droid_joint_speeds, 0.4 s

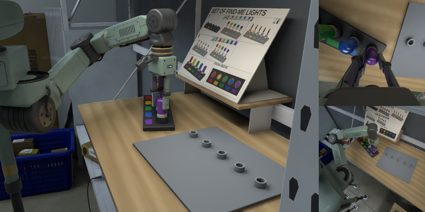R joints -67 108 64 113 62 105 106, 612 34 82, 0 0 -100, 33 -95 0, 30. Torso joints 571. Base. Camera 426 -828 376, 19 92 -33, 98 -20 -1

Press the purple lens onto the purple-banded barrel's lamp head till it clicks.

[-0.01, 0.01, -0.02, 0.00, 0.00, 0.00, 0.00, 0.63, -0.001, 0.000, 0.000, 0.000]
